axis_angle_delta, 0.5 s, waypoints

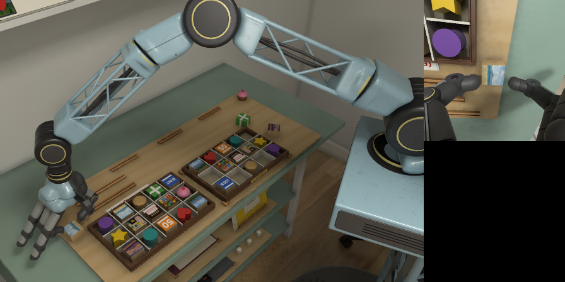R 812 342 54, 1 4 -100, 31 95 4, 44, tips 0 -35 158, 30 124 157, 0 33 160, -30 125 157. Base. Camera 170 917 987, 30 -72 -63, -92 -40 2

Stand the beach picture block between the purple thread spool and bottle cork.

position: 0.0 -0.1 -1.7; rotation: 0.95 -0.31 0.09 0.2; gripper: 4.4; thumb: 0.0 0.0 0.0; index: 0.0 -0.1 0.0; middle: 0.0 0.0 -0.1; ring: 0.0 0.0 0.0
base: 0.0 0.0 0.0
